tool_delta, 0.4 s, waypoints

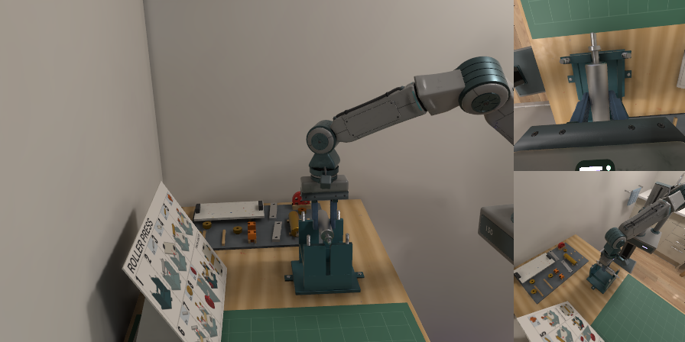R 142 599 1198, 0 100 -2, -100 0 -2, 31. Base. Camera 753, -1 35 94, 100 4 0

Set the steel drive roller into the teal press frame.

R498499541500500500489 B500500500
